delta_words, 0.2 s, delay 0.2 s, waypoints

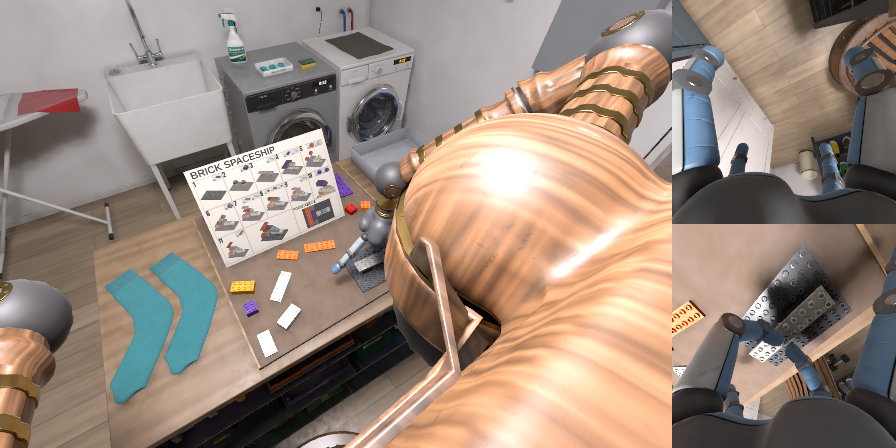R 127 742 542, 0 100 1, 47 1 -88, 11, tips 0 -15 163, 146 0 158, 0 16 163, -144 0 159. L -705 601 -107, 0 100 0, 65 0 76, 195, tips 0 110 179, 110 0 179, 0 -110 179, -110 0 179. Base. Head -50 48. Camera 1668, 0 75 66, 100 0 0

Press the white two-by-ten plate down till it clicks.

R left 3 down 5 near 1 tipaway 0 close 11t500508500i499500501m500491499r498500499 L right 0 tipaway 0 B500500500
